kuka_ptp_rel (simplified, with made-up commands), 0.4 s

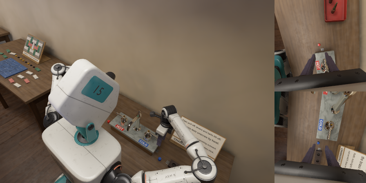R joints 117 46 -105 109 -71 89 -34, 423 -202 1021, 1 0 -100, 100 7 1, 42. L joints 123 48 -111 111 111 -86 -28, 413 214 1019, 0 -1 -100, 100 7 0, 42. Torso joints 352. Base. Camera -149 -398 1886, 62 44 -65, 63 -77 7

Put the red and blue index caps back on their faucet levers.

R: PTP_REL {A1 -7.01, A2 5.29, A3 -5.61, A4 5.13, A5 -9.54, A6 -8.10, A7 -0.54}
L: PTP_REL {A1 -7.34, A2 4.41, A3 -5.30, A4 4.42, A5 -9.94, A6 8.01, A7 0.06}
SET_torso({t1 1.3})
